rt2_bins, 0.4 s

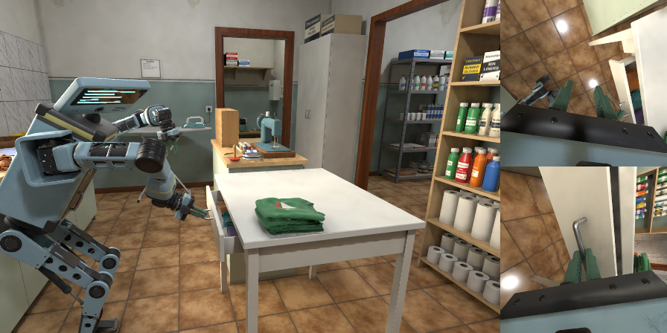R 591 -128 747, 88 0 -48, 48 0 88, 10. L 459 242 981, 18 0 -98, 79 -60 15, 40. Base. Camera 501 -1366 1291, 24 94 -25, 97 -24 1

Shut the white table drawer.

0 153 128 128 128 128 128 255 128 128 128 128 128 128 162 128 128 128
